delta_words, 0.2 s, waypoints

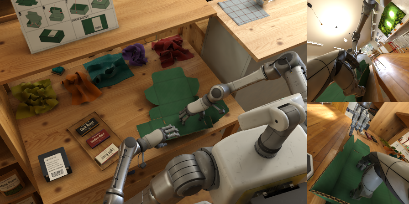R 271 1415 917, -1 100 0, -98 -1 -19, 74, tips 11 5 134, 25 96 135, 6 95 135, -11 96 131. L 151 1357 769, 65 67 37, -59 74 -32, 69, tips 12 -9 133, 25 -94 135, 7 -94 135, -11 -95 131. Base. Camera 1433, 4 81 59, 100 -5 0

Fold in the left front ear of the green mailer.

R right 2 down 9 tipaway 0 open 2t500501500i499501500m500503501r500499500 L left 4 down 23 away 14 tipaway 0 open 1t500501500i500499500m500500500r500499500 B500500500
